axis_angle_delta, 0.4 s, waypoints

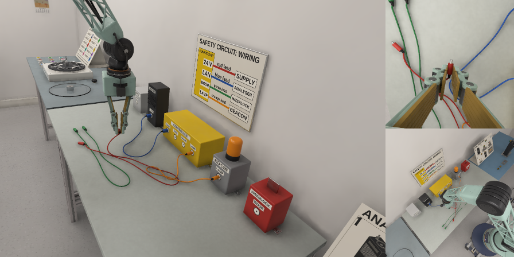R 666 -213 86, 1 2 -100, 74 -68 -1, 12. Base. Camera -106 -872 626, 82 34 -46, 43 -90 11

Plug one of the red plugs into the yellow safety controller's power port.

position: 2.3 -5.5 0.0; rotation: -0.02 0.01 -1.00 25.8; gripper: 0.0
base: 0.0 0.0 0.0
